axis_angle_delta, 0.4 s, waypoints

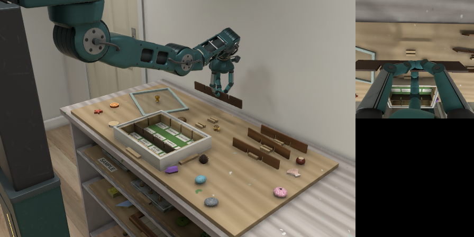R 690 136 151, 0 0 -100, -47 -88 0, 1, tips 0 -7 151, 6 3 151, -11 6 153. Base. Camera -258 -804 694, 55 71 -45, 79 -62 -1

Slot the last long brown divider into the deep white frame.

position: -15.8 -0.2 -1.6; rotation: 0.09 -0.99 -0.09 10.0; gripper: 0.4; thumb: 0.0 1.3 -0.8; index: -1.7 -1.0 -1.3; middle: 2.3 -1.3 -1.5
